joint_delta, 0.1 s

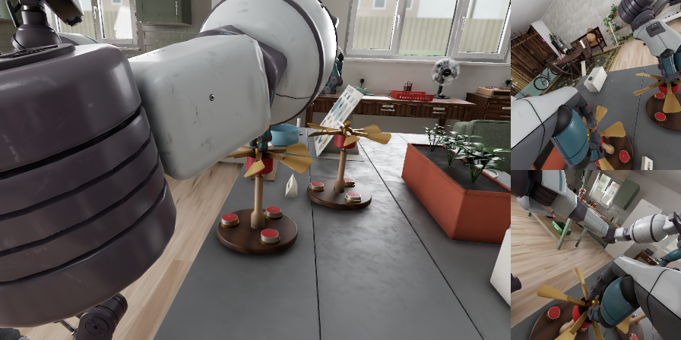R joints 128 33 -78 109 122 -66 -38, 576 94 230, -4 10 -99, -37 92 11, 9, tips 22 39 153, 34 69 155, 9 69 152. L joints 103 60 -32 104 92 -92 -6, 708 340 304, 0 0 -100, -71 71 0, 3, tips 24 -41 134, 27 -75 135, 9 -54 93. Torso joints 290. Base. Camera 645 -587 406, -11 93 -34, 99 13 3

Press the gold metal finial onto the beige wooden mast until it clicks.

R501500501500501499501501t500499500i500500500m500500500 L500500500500500500500499t500500500i500500500m500500500 B500500500
